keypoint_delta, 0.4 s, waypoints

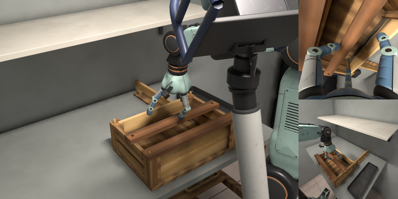R 60 523 878, -6 99 9, -56 -11 82, 114, tips 0 -32 146, 71 42 147, -71 41 147. Base. Camera 687, -2 48 88, 100 4 0

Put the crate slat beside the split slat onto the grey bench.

R457496564502496498507504491t500501500i500500500m501500500 B500500500
